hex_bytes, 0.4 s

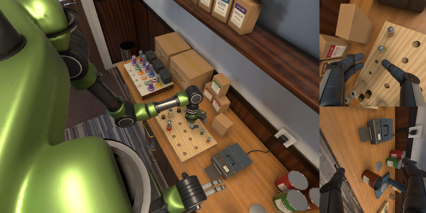R 177 789 135, 64 73 24, 69 -68 26, 126, tips 0 -75 146, 12 74 147, -12 74 147. L 216 868 519, 47 87 14, -58 43 -69, 40, tips 0 29 146, 12 -28 147, -12 -28 146. Base. Camera 996, -2 81 59, 100 2 0

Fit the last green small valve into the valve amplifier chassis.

7FC8008018008008000008008008008008008008008008008D381687866B62D573AF9800800800800800800800800800800800800
